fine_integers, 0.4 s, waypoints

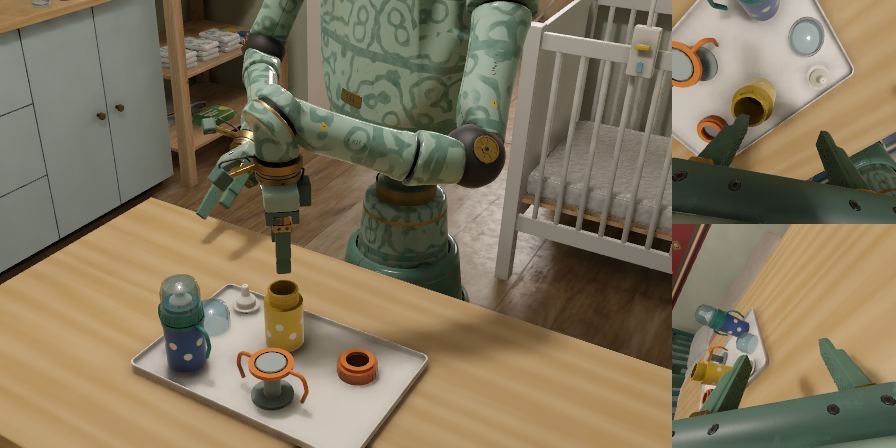R 426 -26 87, 78 43 -45, 12 -81 -57, 78. L 456 238 142, 0 0 -100, -46 -89 0, 78. Base. Camera 979 1089 763, -51 -70 -50, -81 59 1
42629,-2577,8712,-22552,2182,-11574,7800,45568,23817,14205,30495,-7443,-23,7800,0,0,0

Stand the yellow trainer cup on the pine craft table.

46151,3158,8587,-21716,-4527,-16732,7800,47790,27897,13774,30321,-8106,-28,7800,28,-1,-13
